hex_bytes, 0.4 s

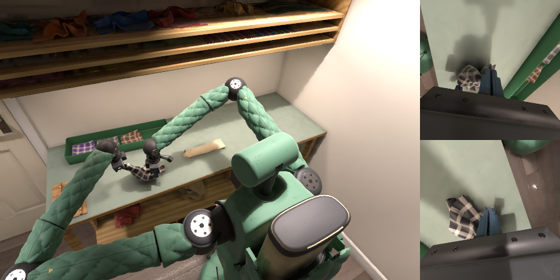R -250 995 789, -1 100 0, 19 0 -98, 2. L -414 910 774, 0 93 36, -47 -32 82, 2. Base. Camera 1045, 3 68 74, 100 -4 0

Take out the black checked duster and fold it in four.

9607E95997E4761703FFF75B7886948FC833818FFF800800800
